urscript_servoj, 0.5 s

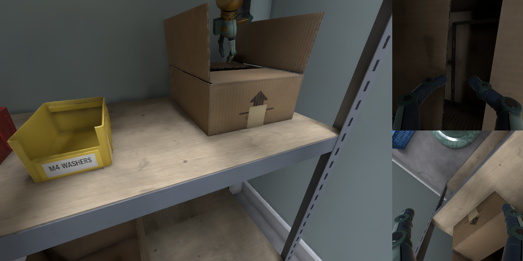R joints 105 19 -65 106 102 -114 1, 358 -6 257, 0 0 -100, 0 100 0, 83, tips 0 -50 96, 0 49 97. L joints 111 22 -109 56 85 -64 82, 633 152 146, 44 11 -89, -64 -66 -40, 21, tips 0 17 96, 0 -16 97. Torso joints 195. Camera 127 35 187, 82 33 -46, 37 -93 0
servoj([1.8375, 0.3278, -1.1270, 1.8582, 1.7810, -1.9967, 0.0190]) # right
rq_move(0) # right
set_thumb([0.000, -0.050, 0.096]) # right
set_index([0.000, 0.049, 0.097]) # right
servoj([1.9323, 0.3774, -1.8990, 0.9812, 1.4773, -1.1221, 1.4230]) # left
rq_move(190) # left
set_thumb([0.000, 0.017, 0.096]) # left
set_index([0.000, -0.016, 0.097]) # left
set_torso([0.195])

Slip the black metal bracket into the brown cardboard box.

servoj([1.8351, 0.3283, -1.1284, 1.8585, 1.7788, -1.9953, 0.0176]) # right
servoj([2.1235, 0.4187, -1.8578, 1.3108, 1.5654, -1.3094, 1.6541]) # left
rq_move(130) # left
set_thumb([0.000, 0.026, 0.096]) # left
set_index([0.000, -0.025, 0.097]) # left
set_torso([0.196])
